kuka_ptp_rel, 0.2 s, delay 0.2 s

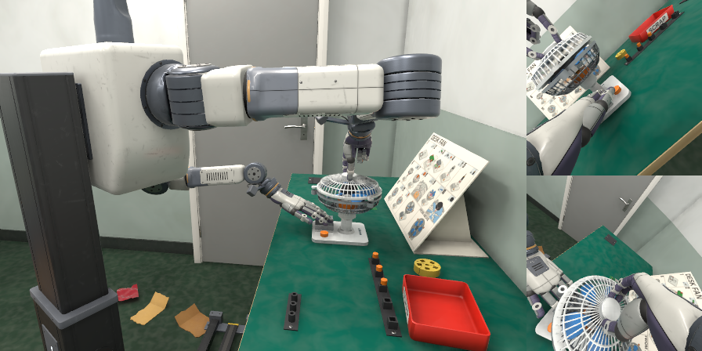R joints 95 62 -106 103 82 -43 14, 575 -256 1067, 0 0 -100, 86 51 0, 37, tips 15 20 124, 24 72 125, 6 72 125, -10 43 56, -22 42 51. L joints 33 8 -57 82 44 -48 -17, 502 -126 872, 9 -16 -98, -39 90 -18, 31, tips 56 -104 74, 27 -144 97, 4 -155 100, -18 -145 97, -40 -122 85. Torso joints 811. Base. Camera -334 -716 1356, 72 63 -29, 65 -76 -1

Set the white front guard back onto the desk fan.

R: PTP_REL {A1 -0.24, A2 0.11, A3 -0.05, A4 0.06, A5 -0.25, A6 0.35, A7 0.05}
R: GRIP(22.4)
L: GRIP(15.5)
L: SET_index({index_x 0.9, index_y 0.9, index_z -0.1})
